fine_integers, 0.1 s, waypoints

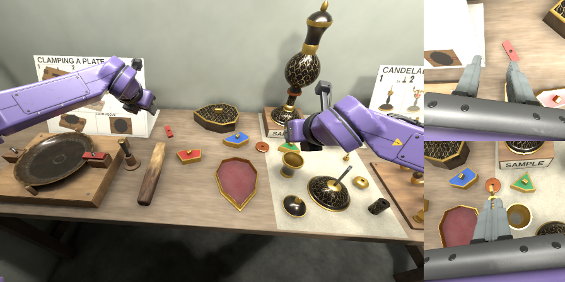R 519 -192 190, 67 8 -74, 13 -99 1, 3. L 649 252 165, 56 3 -83, -21 -96 -18, 40. Base. Head 3 46. Camera 131 4 552, 70 3 -72, 5 -100 0
51894,-19239,19045,-28905,-1856,-11121,282,64887,25158,16460,-28764,3805,-8716,3962,0,0,0,494,7999

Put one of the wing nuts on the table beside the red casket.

46793,-3070,19137,-28728,-2245,-11051,31,68328,21888,9434,-27687,-3507,-10656,4706,-1,0,2,641,7974
